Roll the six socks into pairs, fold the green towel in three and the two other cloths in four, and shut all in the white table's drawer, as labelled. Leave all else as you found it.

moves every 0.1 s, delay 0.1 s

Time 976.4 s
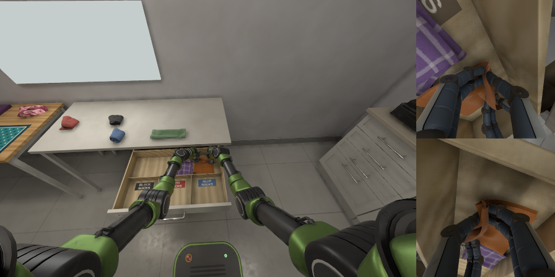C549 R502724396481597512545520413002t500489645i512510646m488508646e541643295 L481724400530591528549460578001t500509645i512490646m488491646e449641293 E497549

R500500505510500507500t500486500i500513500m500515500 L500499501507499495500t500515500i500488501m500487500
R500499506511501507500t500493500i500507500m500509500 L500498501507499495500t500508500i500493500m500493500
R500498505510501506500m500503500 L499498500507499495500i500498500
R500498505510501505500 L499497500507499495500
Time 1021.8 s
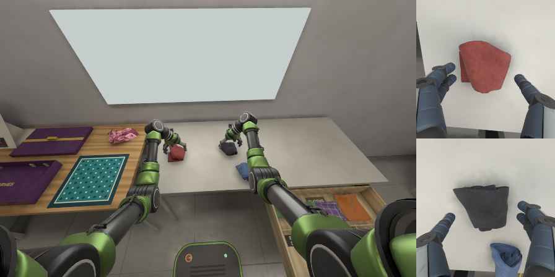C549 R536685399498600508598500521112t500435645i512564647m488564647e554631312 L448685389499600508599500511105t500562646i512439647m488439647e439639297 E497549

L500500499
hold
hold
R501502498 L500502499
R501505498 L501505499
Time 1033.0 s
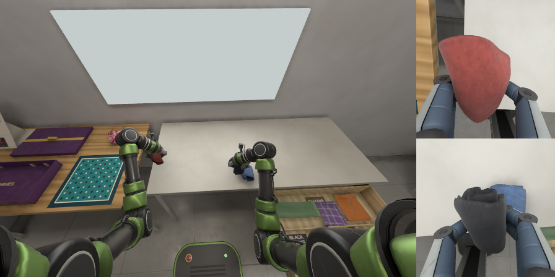C549 R540673354499597525600500505014t500485644i512516646m488516645e555656263 L429669368499598521600500505014t500515644i512484646m488483646e434649279 E497549

Rt500504499
Ri500495499m500497499
L500499499
B499499500
Rt500505499m500496499 B498498500
B497497500
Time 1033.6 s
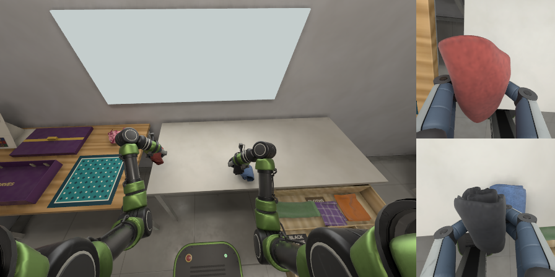C549 R540673354499597524600500505014t500485644i512516646m488516646e555656263 L429669368499598521600500505014t500515644i512484646m488483646e434649279 E497549

B496496500
B495495500
Rt500505498i500495498m500496499 B494495500
B493494500
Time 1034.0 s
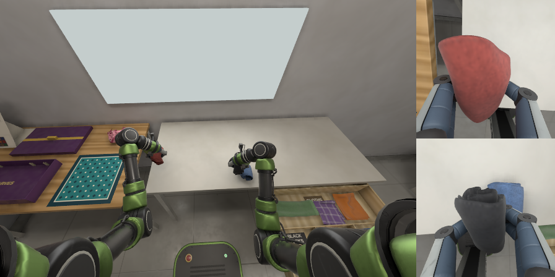C549 R540673354499597525600500505013t500485644i512516646m488515646e555656263 L429669368499598521600500505014t500515644i512484646m488483646e433649279 E497549

B493493500
Ri500495499 B493493500
B492493500
B492492500
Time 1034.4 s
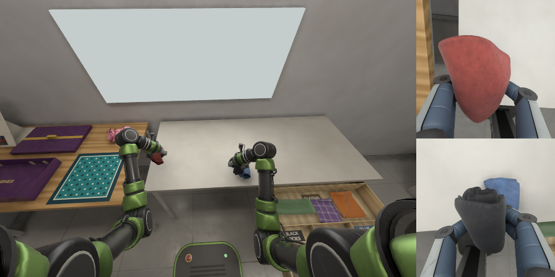C549 R540673354499597525600500505013t500485644i512516646m488515646e555656263 L429669368499598521600500505014t500515644i512484646m488483646e433649279 E497549

B492492501
B492493501
B492493500
B493493500
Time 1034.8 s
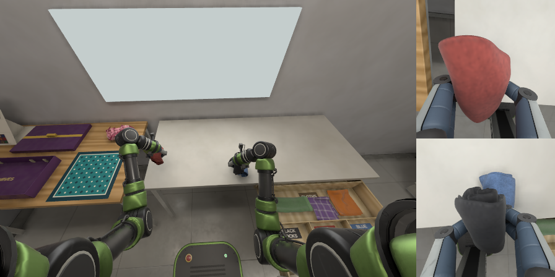C549 R540673354499597525600500505013t500485644i512516646m488515646e555656263 L429669368499598521600500505014t500515644i512484646m488483646e433649279 E497549

B494494500
B495495500
B496496500
B497497500
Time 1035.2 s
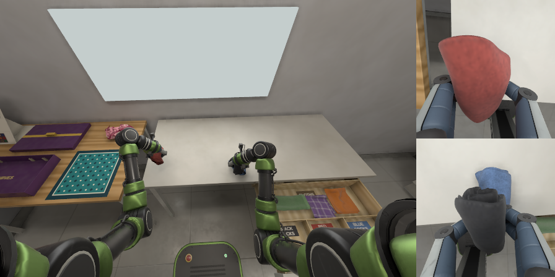C549 R540673354499597525600500505013t500485644i512516646m488515646e555656263 L429669368499598521600500505014t500515644i512484646m488483646e433649279 E497549

B497498500
hold
B497498500
B492492500
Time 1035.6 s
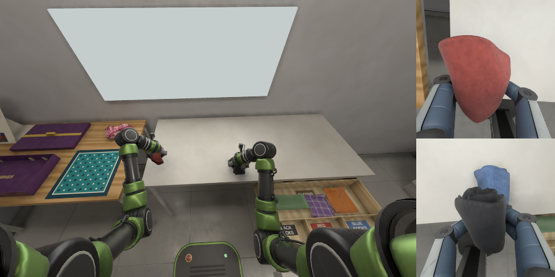C549 R540673354499597525600500505013t500485644i512516646m488515646e555656263 L429669368499598521600500505014t500515644i512484646m488483646e433649279 E497549

B484484500
L503497497501500500500 B476477501
B468470501
L503497497 B461463501
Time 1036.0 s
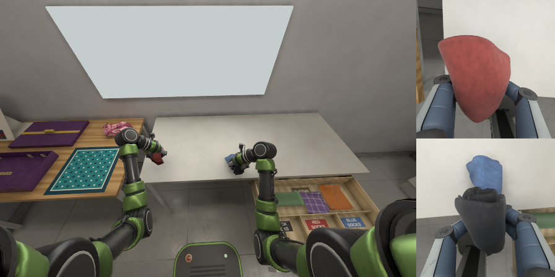C549 R541673353499597524600500505013t500485644i512516646m488515646e556656261 L430669367499598522600500505014t500515644i512484646m488483646e434649277 E497549

B456458500
B452455501
B449453501
B448451501
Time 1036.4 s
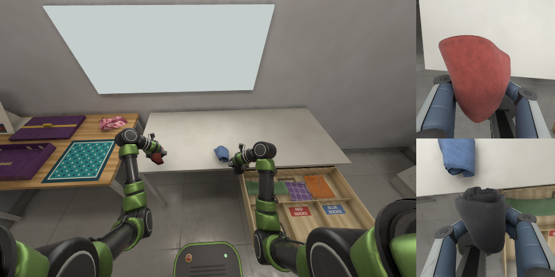C549 R540673353499597525600500505013t500485644i512516646m488515646e553656265 L429669367499598522600500505014t500515644i512484646m488483646e431649281 E497549

B449452500
B451453501
B454456501
B458461501
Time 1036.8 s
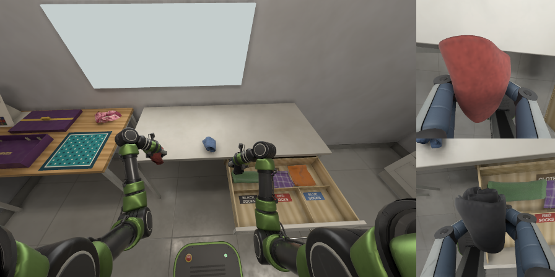C548 R540673354499597525600500505013t500485644i512516646m488515646e552656266 L429669368499598522600500505014t500515644i512484646m488483646e431649281 E497549

B464467500
B471473500
B479480500
B487488501
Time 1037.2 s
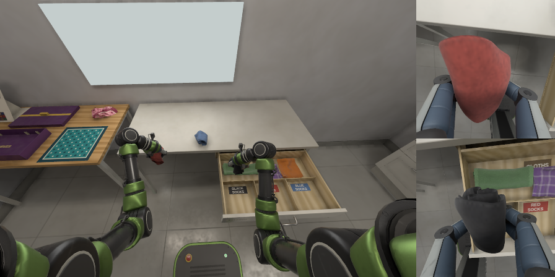C548 R540673354499597525600500505013t500485644i512516646m488515646e553656265 L429669369499598522600500505014t500515644i512484646m488483646e432649281 E497549

hold
hold
hold
hold
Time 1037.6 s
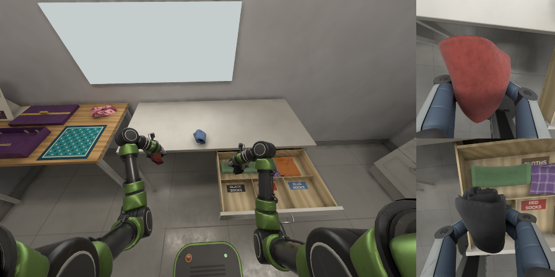C549 R540673354499597524600500505013t500485644i512516646m488515646e555656263 L429669368499598522600500505014t500515644i512484646m488483646e433649279 E497549

hold
hold
hold
hold
